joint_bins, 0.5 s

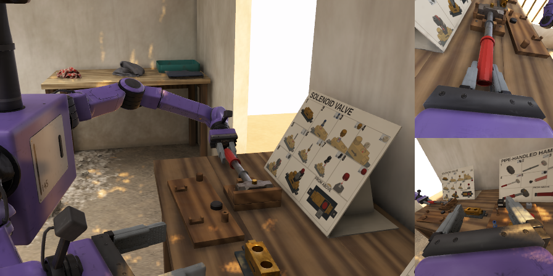R joints 22 8 -123 129 31 129 -79, 431 -413 1030, 86 50 -7, 50 -87 -2, 94. L joints 98 60 55 57 147 95 -137, 578 373 848, 15 -88 -44, -99 -17 0, 30. Torso joints 628. Base. Camera 456 -832 1329, 4 95 -32, 100 -4 0

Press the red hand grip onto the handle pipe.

128 128 128 128 128 128 128 255 123 124 146 160 134 83 163 0 128 128 128 128
